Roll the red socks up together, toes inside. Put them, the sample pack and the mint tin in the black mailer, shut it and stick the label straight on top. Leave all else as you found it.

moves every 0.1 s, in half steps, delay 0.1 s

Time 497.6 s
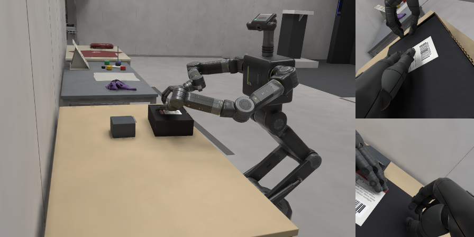C518 R491622694452586485417449475014t516533624i521562625m504562625r487563622l472565609e532587787 L497635651492598519536521409030t556396574i527356597m506347602r483355597l461377585e582602614

Rt499482503 Lm495505505
Lm495504505
R504514501t499477502i500504500m500505500r500504500l500505500
R504508501t499470501i500510501m500510501r500509500l500510500 L502494498498498498500m497505506
R504500501t499461499i500515501m500513501r500513500l500514500 L502484498
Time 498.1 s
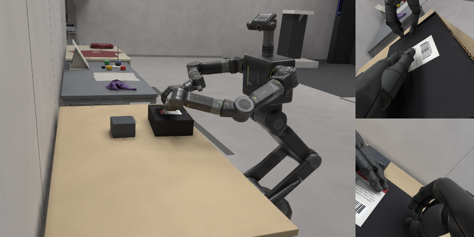C518 R491621694452586485418449475017t516532624i521564625m504565625r487565622l472567609e532587787 L496635651492598519536520409030t556396574i527356597m503347601r483355597l461377585e581602614

R503488506502498500500t499454496i500517500m500517500r500517500l500515500 L505468491
R502478514t500452494i500517500m500518500r501513500l500516500 L511454480
R493476532500494500500t499460493r500513500l501510500e510480537 L523446456498498498500m502498499
R482478550500492502500t497475493e518476560 L536448435498500498500m503496496
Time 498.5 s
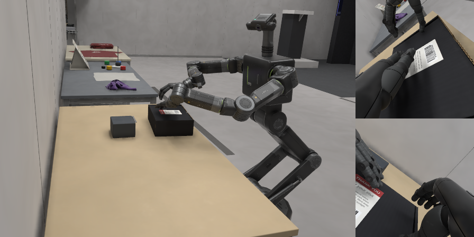C518 R491617696452586484418450474076t517495624i521586626m504586626r488583622l472588609e532585789 L497629649492598518537519409027t556396574i527356597m501352607r483355597l461377585e582600613

R467480570499488506500t500491496l500502499e532476584 L545452416498500498500m503496496e536474445
R461478581497486507500t501512503e542476594 L551452406496500499500
R456480590497484507500t500519505 L553454402m501499498
R456480590497484507500t499520505 L553456402498500498500
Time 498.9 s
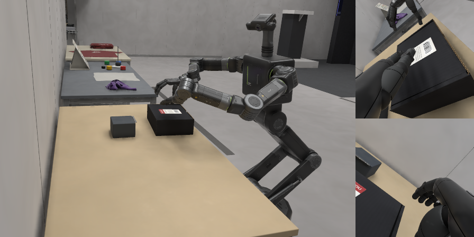C518 R483613711451585479422447467084t516490622i521589626m504589626r487590622l473588609e540579808 L507619630493599515538517409030t556396574i527356597m504347603r483355597l461377585e590594600

R454482591497484507500t499514502 L551458402498500498500
R456482588497484505500 L551458402
R457484586497484505500 L551458404498500498500
R462482579497486507500 L547462413498500498500
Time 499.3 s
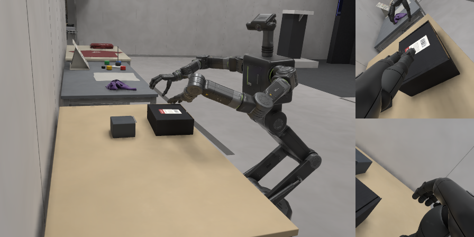C518 R474610728451582472428443460070t515504624i521589626m504589626r487590622l473588609e551576822 L516611611493599514538516409030t556396574i527356597m505347602r483355597l461377585e597590593

R470488562497490505500 L537468431498500498500
R481490542498494502500 L525478455
R491496520 L513490478
R497496509500498502500
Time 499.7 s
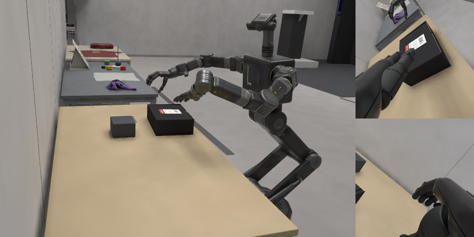C518 R470608736451581469431441457070t515504624i521589626m504589626r487590622l473588609e555575826 L521606601494599513538515409030t556396574i527356597m505347602r483355597l461377585e600587591

hold
hold
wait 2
L502498500
R501500496
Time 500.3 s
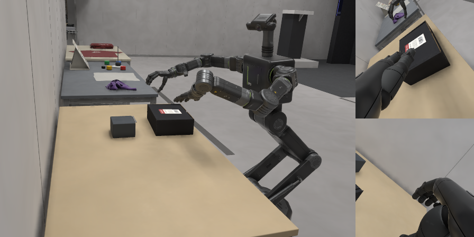C518 R470608737450581469432441457070t515504624i521589626m504589626r487590622l473588609e556575827 L522606601494599513538514409030t556396574i527356597m505347602r483355597l461377585e600587590

L502498498
hold
hold
hold
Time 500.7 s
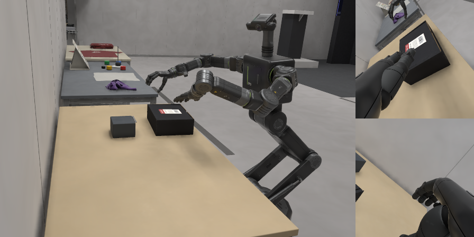C518 R469608737450581469432441457070t515504624i521589626m504589626r487590622l473588609e556575826 L522606600494599513538514409030t556396574i527356597m505347602r483355597l461377585e599586591

hold
hold
hold
hold
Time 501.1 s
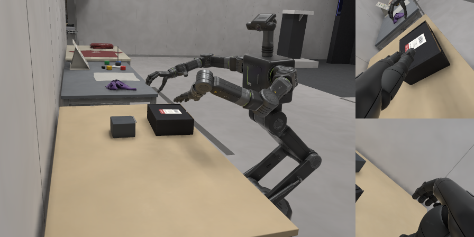C518 R469608736450581469432441457070t515504624i521589626m504589626r487590622l473588609e556575826 L522606601494599513538514409030t556396574i527356597m505347602r483355597l461377585e599586591

hold
hold
